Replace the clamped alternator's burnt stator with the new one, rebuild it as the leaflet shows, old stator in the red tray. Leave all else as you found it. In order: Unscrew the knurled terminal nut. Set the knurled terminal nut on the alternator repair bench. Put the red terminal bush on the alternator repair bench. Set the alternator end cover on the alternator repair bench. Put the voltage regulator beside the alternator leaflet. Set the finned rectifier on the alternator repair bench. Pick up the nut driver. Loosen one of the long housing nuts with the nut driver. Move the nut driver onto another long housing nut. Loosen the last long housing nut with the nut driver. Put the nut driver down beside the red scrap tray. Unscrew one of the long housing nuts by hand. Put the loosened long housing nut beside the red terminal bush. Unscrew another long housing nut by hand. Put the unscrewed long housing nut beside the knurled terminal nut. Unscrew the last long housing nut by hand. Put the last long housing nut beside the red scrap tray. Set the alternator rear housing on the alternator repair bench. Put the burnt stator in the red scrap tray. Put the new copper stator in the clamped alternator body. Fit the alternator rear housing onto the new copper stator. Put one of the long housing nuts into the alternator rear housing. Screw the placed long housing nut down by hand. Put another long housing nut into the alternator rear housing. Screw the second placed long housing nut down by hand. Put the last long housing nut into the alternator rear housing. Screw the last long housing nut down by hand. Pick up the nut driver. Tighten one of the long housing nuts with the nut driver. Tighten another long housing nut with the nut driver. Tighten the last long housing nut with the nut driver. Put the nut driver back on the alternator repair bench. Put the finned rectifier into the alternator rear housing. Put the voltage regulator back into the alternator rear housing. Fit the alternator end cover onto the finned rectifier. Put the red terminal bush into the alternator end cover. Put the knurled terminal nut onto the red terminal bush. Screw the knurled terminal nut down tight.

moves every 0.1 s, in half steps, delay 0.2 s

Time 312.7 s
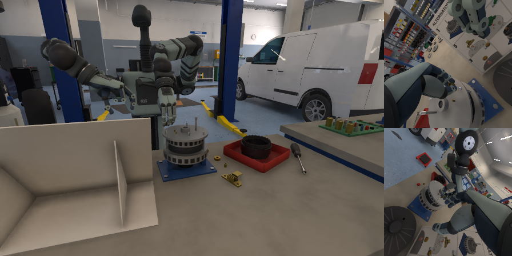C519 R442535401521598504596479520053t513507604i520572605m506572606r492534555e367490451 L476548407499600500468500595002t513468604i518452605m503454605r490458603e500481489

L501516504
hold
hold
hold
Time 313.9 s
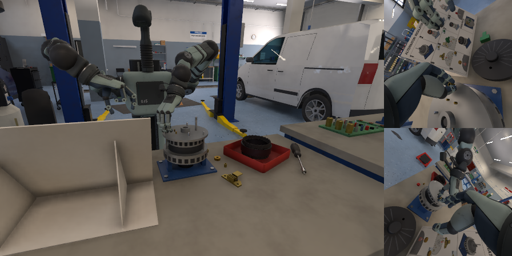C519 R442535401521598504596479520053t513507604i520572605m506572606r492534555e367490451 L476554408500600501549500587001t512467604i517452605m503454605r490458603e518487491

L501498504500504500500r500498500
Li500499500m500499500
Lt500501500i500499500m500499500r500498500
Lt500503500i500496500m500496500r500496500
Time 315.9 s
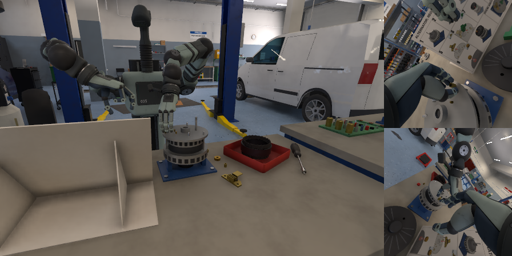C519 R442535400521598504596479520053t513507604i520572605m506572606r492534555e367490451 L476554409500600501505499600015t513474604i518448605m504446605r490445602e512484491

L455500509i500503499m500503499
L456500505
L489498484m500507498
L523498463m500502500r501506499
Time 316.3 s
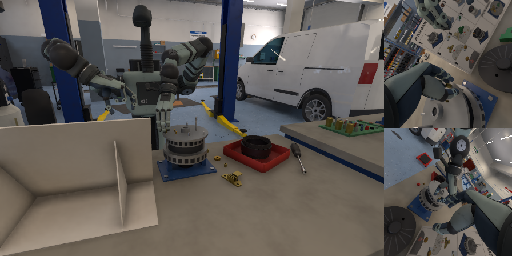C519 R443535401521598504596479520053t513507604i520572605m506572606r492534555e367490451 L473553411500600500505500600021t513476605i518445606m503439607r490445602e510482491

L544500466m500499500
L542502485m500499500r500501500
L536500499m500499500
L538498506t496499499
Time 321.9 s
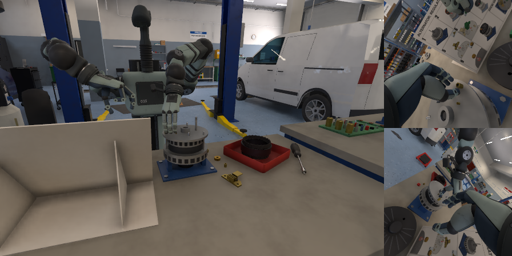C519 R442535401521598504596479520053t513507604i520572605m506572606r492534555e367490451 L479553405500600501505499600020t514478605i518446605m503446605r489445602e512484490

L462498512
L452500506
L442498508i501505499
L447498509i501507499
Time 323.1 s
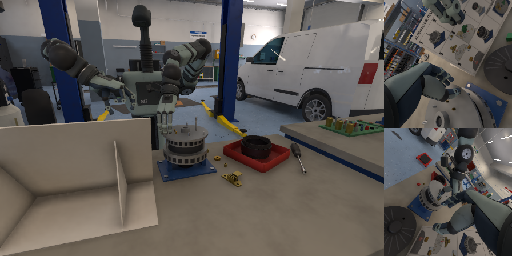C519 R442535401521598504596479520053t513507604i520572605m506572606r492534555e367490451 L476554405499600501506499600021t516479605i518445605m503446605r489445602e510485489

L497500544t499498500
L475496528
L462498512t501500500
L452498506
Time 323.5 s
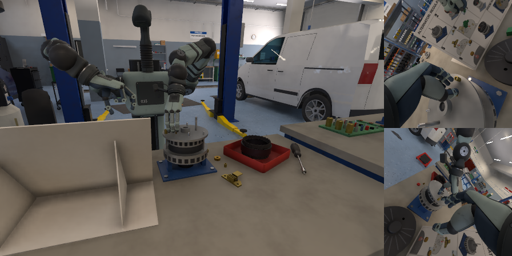C519 R442535401521598504596479520053t513507604i520572605m506572606r492534555e367490451 L480554410500600500505500600017t512476605i518445605m503446605r489445602e515483493

L444498507i501506499
L447498509i501508499m501501500
L464500495i500503499
L506500470i500499500m501504499
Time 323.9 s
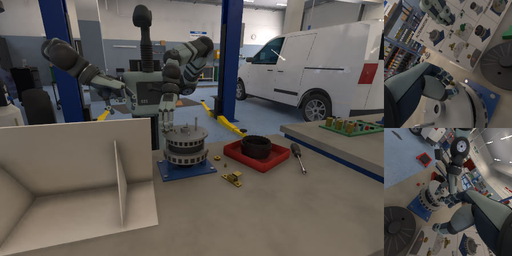C519 R443535400521598504596479520053t513507604i520572605m506572606r492534555e367490451 L474553410500600500504500600021t513475605i518444606m502440607r489445602e510482492

L541500459t500501500m500501499
L546502476
L540500494
L537498503
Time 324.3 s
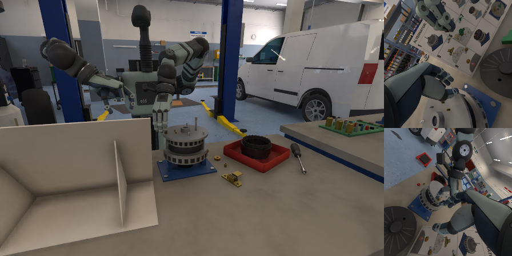C519 R442535401521598504596479520053t513507604i520572605m506572606r492534555e366490451 L473553406500600501505499600017t513476605i518446605m504446605r489445602e508484489

L533498501t494498499
L520500500t494496499
Lt498498500
hold
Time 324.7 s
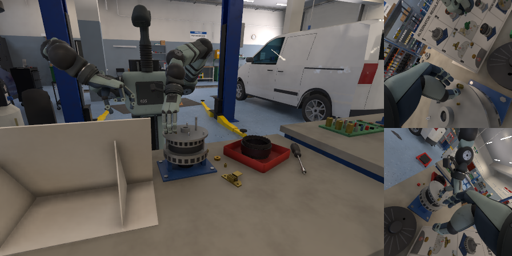C519 R442535401521598504596479520053t513507604i520572605m506572606r492534555e367490451 L480553405500600501505499600019t514478605i518445605m503446605r489445602e511485490

Lt501500500
hold
hold
L500500502
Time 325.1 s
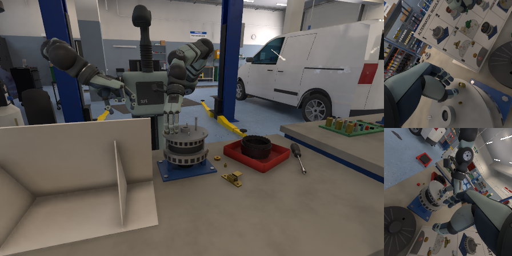C519 R442535401521598504596479520053t513507604i520572605m506572606r492534555e367490451 L480554405500600501505499600018t512476605i518445605m503446605r489445602e512484490

hold
hold
hold
L501498526
L499498547
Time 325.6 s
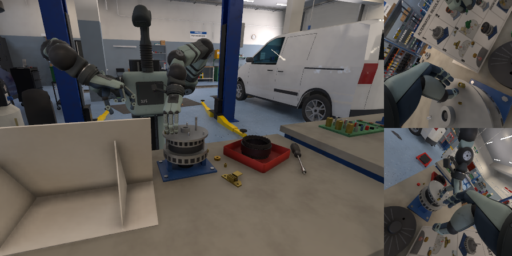C519 R442535401521598504596479520053t513507604i520572605m506572606r492534555e367490451 L480554404500600501505499600018t513476604i518445605m503446605r489445602e512485490

L486496540
L471498518
L458500506i500502500e481504486
L448504507
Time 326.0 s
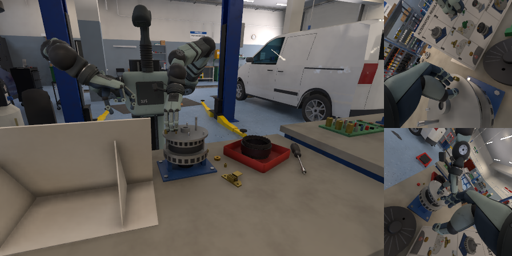C519 R442535401521598504596479520053t513507604i520572605m506572606r492534555e366490451 L480553411500600500505500600019t513476604i517444606m503446605r489445602e514482493

L452506506i501504499
L445504503m501500501
L463504481
L488504460i499500500m503501501
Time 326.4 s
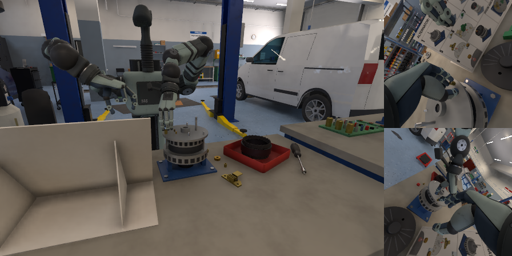C519 R443535401521598504596479520053t513507604i520572605m506572606r492534555e367490451 L476553411501600500502500600018t513476604i518445605m501445604r489445602e510482492

L509506465m504502500
L536502485i500499501
L545498501m500500499
L542498508m499500500
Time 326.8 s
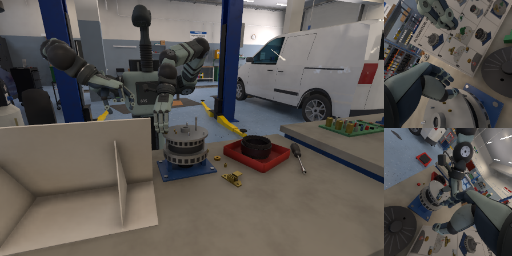C519 R441535400521598504596478519053t513507604i520572605m506572606r492534555e366490451 L473554405500600501505499600017t513476604i517446605m503445606r489445602e508484488

L530500525t494499500
L508502541
L485498536
L467496519t500499500
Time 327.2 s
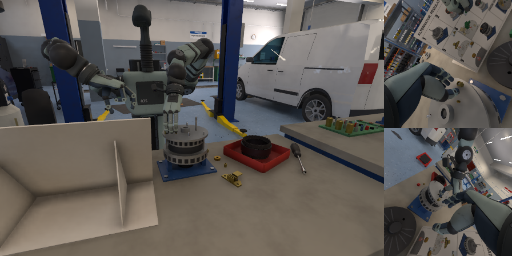C519 R442535401521598504596479520053t513507604i520572605m506572606r492534555e367490451 L480553406500600501505499600019t514477604i518446606m503445605r489445602e513484491

L456498507t501500500
L444498505
L438502509i501505499
L445504503i500504498
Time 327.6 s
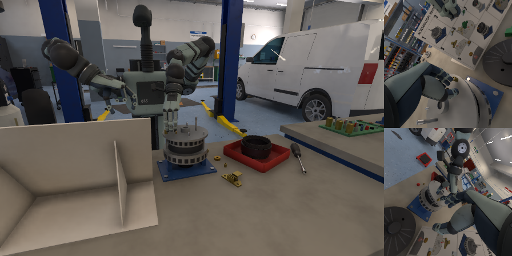C519 R443535401521598504596479520053t513507604i520572605m506572606r492534555e367490451 L478553411500600500503500600020t512476604i516441606m503445605r489445602e512482493

L465504481i500502499m503501500
L494506460i501500500m505506499
L534502465i500499501m502502499
L544500487m500501500
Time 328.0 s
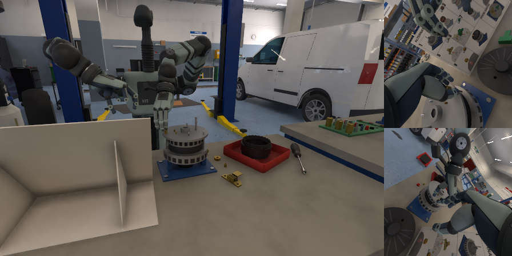C519 R443535401521598504596479520053t513507604i520572605m506572606r492534555e367490451 L471553410500600500505500600018t513476604i517446605m502443606r489446602e507482490

L543498501e527510501
L538498508
L528502525t494499500
L506502540t497499500
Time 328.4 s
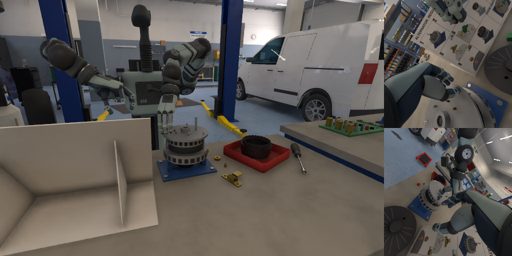C519 R442535400521598504596479520053t513507604i520572605m506572606r492534555e366490451 L476553405499600501506499600019t517477605i518445606m504446605r489445602e510484489

L484498524t499499500
L469496496
L473498489
hold
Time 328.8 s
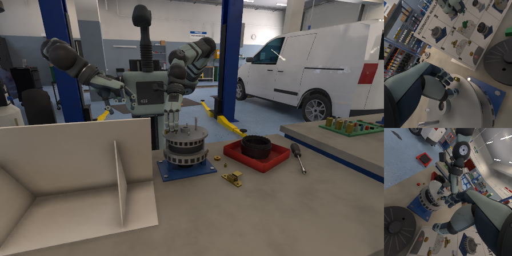C519 R442535400521598504596479520053t513507604i520572605m506572606r492534555e367490451 L480554410500600500505500600018t512476605i518445606m503446606r489445602e514483492

hold
L503498504
hold
hold
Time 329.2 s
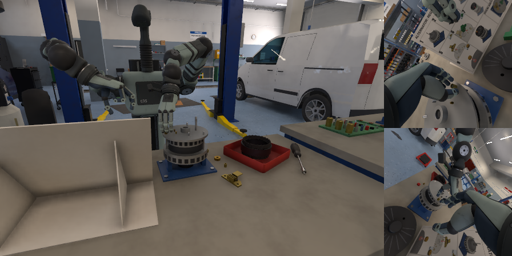C519 R442535401521598504596479520053t513507604i520572605m506572606r492534555e366490451 L476554408500600501505499600018t512476605i517445606m503446606r489445602e511483491

hold
hold
L502500502
hold
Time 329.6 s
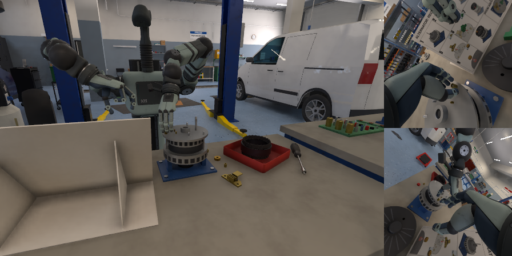C519 R442535401521598504596479520053t513507604i520572605m506572606r492534555e366490451 L476553408500600501505499600018t512476605i517445606m503446606r489445602e511483491

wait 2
L502476502
L507450503
L528430507498502500500
L553426511498504500500
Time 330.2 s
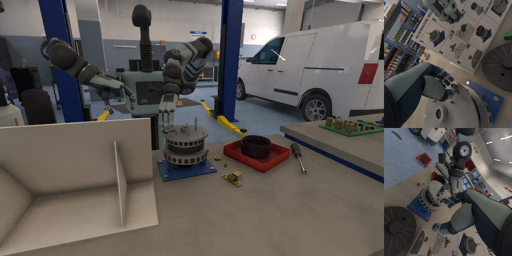C519 R442535401521598504596479520053t513507604i520572605m506572606r492534555e366490451 L476552408500600501505499600018t512476605i517445606m503446606r489445602e511483491

L576432513500504500500
L591446514500506500500
L599466514500506500500
L603484516500506500500
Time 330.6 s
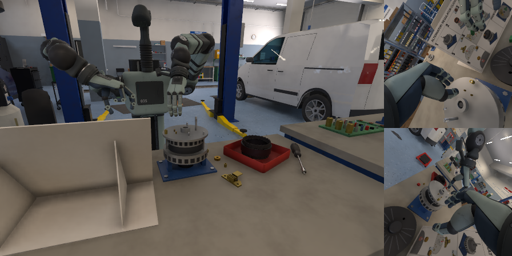C519 R442535401521598504596479520053t513507604i520572605m506572606r492534555e366490451 L486538409500600500507500600018t512476605i517445606m503446606r489445602e515478498

L601510514500506500500e553524518
L595534513500506500500e556534513
L580562512500506500500
L561580510500506500500
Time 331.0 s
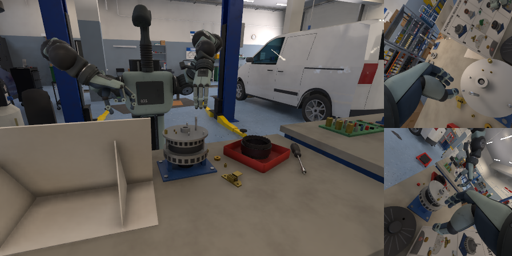C519 R442535401521598504596479520053t513507604i520572605m506572606r492534555e367490451 L504534411499600500511500599018t512476605i517445606m503446606r489445602e525479504

L545594509500506500500
L536598507500506500500
L530602506500506500500
L527602505500504500500
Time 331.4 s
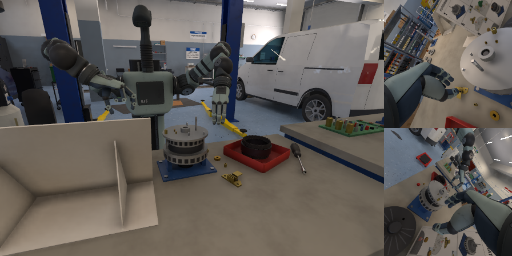C519 R442535401521598504596479520053t513507604i520572605m506572606r492534555e367490451 L521550413499600500516500599018t512476605i517445606m503446606r489445602e536487506

L526598505500504500500
L524590505500504498500
L517570505498504498500
L511548504498504500500
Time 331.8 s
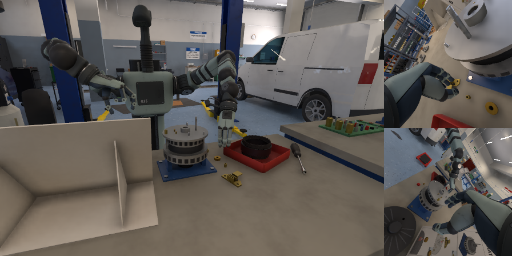C519 R442535401521598504596479520053t513507604i520572605m506572606r492534555e367490451 L527572413499600501520499598018t512476605i517445606m503446606r489445602e541497503

L505522503
L503506504500500500500
L500498502
hold
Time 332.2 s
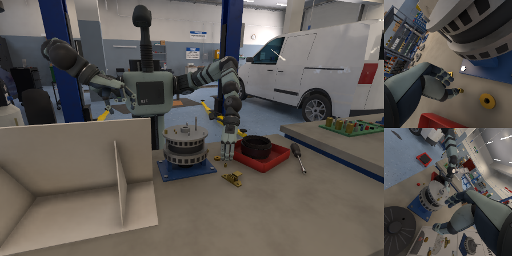C519 R442535401521598504596479520053t513507604i520572605m506572606r492534555e366490451 L530583414499600500523500597018t512476605i517445606m503446606r489445602e543503501

hold
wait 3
L498498502e502508498
hold
L498498502
